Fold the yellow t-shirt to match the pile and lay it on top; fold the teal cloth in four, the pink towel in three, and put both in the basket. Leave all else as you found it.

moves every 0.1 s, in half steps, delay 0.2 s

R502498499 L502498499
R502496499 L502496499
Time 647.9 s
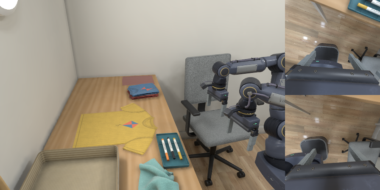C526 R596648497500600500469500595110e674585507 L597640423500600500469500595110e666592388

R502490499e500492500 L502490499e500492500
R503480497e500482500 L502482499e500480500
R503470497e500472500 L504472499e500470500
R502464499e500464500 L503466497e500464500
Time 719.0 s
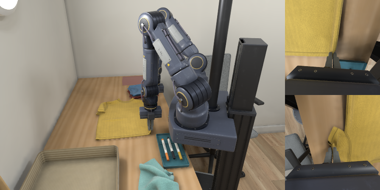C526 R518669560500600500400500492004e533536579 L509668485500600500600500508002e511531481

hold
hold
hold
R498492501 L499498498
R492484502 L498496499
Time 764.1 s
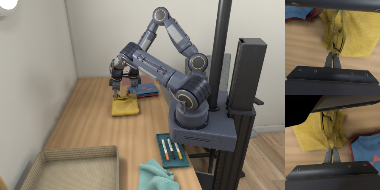C526 R485660567500600500492500600005e528535573 L453660566484598511508512401004e489569493

R500528516 L499528517503500503500
R499520513 L499522513
R500512508 L500514508503500503500
R501506504
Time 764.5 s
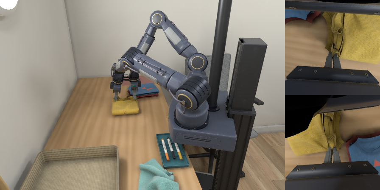C526 R485666571500600500492500600005e525540575 L453666570482598512507513401004e490575497

hold
R501498498
hold
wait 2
R501498496
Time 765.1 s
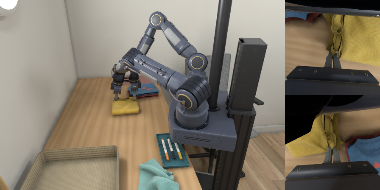C526 R485667572500600500492500600005e525540576 L453667571481597513507514401004e490575498

L501498496
R501498496
hold
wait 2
R501502498 L501502498
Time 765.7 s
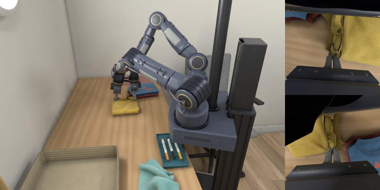C526 R485667572500600500492500600005e525540575 L453667570481597513507514401004e490575497

R501506498 L501506498
R499508498 L499510498
R500508500500500500510 L499510498500500500510
R502506499500500500503 L502506499500500500504
R501504498500500500507 L502502499500500500509
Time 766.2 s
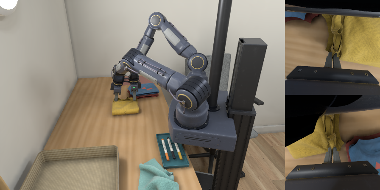C526 R485668572500600500492500600005e524541575 L453668570481597513507514401004e490576498

L502500499
R500500500500500500507 L500500500502500499516
L501500502
R501500502 L501500504
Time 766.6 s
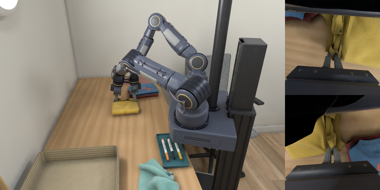C526 R485669572500600500492500600014e523542576 L453669571482598512507514401010e490577498

R501500504 L502500508501500502500
R502500506 L501500512501500504500
R500500508 L499502519
R499502513 L498502523503500503500
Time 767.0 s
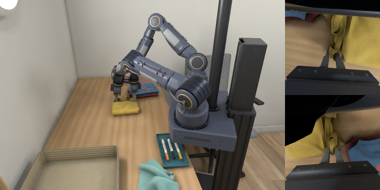C526 R485670572500600500492500600017e523543576 L453670572482597513507515401020e490578499

R500502515 L499502525503500503500
R499500513 L498500523503500503500
R500500508 L501500518503500503500
R502496506500500500503 L499496513503500503503
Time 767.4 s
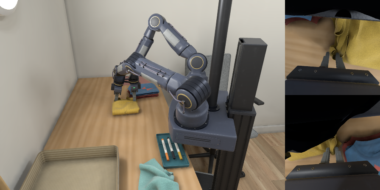C526 R484670576500600500492500600017e524544578 L452670578479597514506516402020e493583503

R501478502 L501478504
R500456500500500500505 L505456495501500502504
R501440498 L506436490
R503432497502498499500 L506432486500498500506
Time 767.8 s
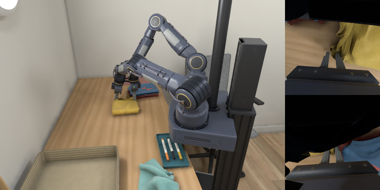C526 R484669577500600499492501600020e525543579 L452669580478596516506517402020e494583504

R501440498502486499500 L507440479501486496500
R499448496500474500504 L508450471500474492500
R499456496500468500500 L510458460500468492500
R496456495500468500500 L510460447500468492503
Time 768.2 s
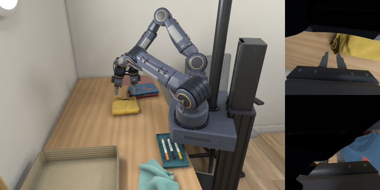C526 R484654577500600500485500599026e534534578 L453655577478596514513518402026e494570500

R496456493500468500500 L511458435500468492500
R496458493500468500503 L511460426500468492500
R493458491500468500500 L513460420500468492500
R493458491500468500500 L513462413500468492503
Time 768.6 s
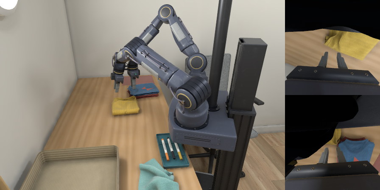C526 R483646576500600500465500594026e539532579 L455647567480598510534516407029e493560494

R493460491500468500500 L514462409500468492500
R493464490500468500504 L514464409500468492500
R493464490500466500500 L513466407499468490500
R491466490500468500500 L514470409499468490503
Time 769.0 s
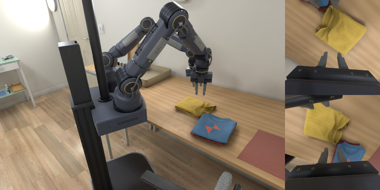C525 R576621495500600500597500475029e533512452 L578622530516598506404514526032e506529559

R499470511500468500500 L433472559497468507500
R499472511500468500503 L437474555497468507500
R499474511501468498500 L442478550495468506500
R500478509501468498500 L445480547495466506503
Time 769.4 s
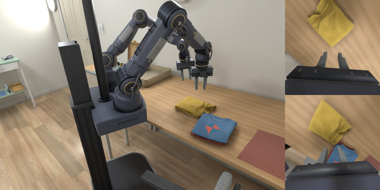C525 R576614497500600500600500499033e531511450 L563616543510599505401510501035e495518567

R498482508500468500500 L454484538495468506500
R497486505500468500504 L462486529495470506500
R498490504500468500500 L472490522494468508500
R499492502500470500500 L483494514495470506500
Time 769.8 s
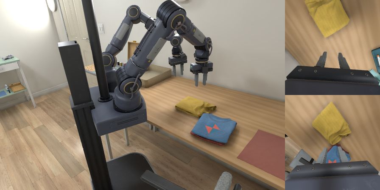C525 R577609499500600500597500523036e530511449 L552611553505600503403506477038e486512573

R499496502500482500500 L490496507498482504500
L496498500499494502503
L498498499
R498498499500500500500 L498498499500500500500
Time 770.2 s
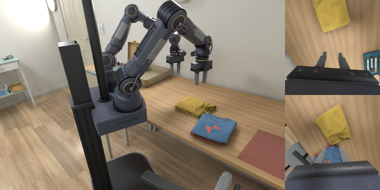C525 R577607500500600500591500542040e531511449 L548610556500600500409500458038e483511574

hold
L497498501500500500503
hold
hold
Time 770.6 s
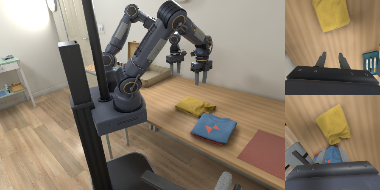C525 R577607500500600500590500543040e531511448 L548610556500600500410500457041e484511574

L498500499
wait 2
R500500504500484500500 L496500498501484498500
R502504510500470500500 L494504495501470498500
R508508517500464500500 L492508488501464498500
